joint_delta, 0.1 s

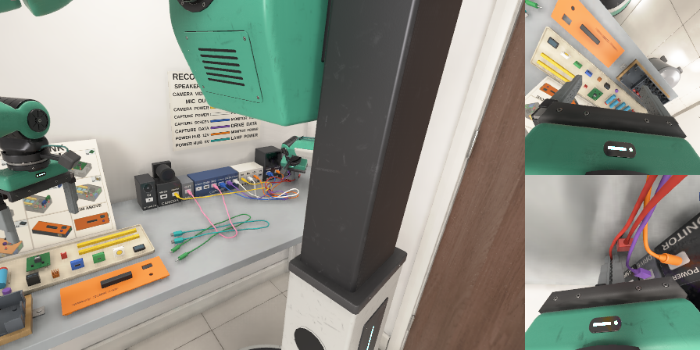R joints 1 23 11 71 -3 -60 59, 476 -617 15, 20 -46 -87, 92 39 0, 2. L joints 19 68 -52 125 54 -78 77, 367 342 212, 0 0 -100, -41 91 0, 110. Torso joints 841. Base. Camera -291 397 548, 64 -66 -39, -70 -71 5

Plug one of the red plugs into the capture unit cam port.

R489497506516496491508498 L500501500501500500500500 B500500500
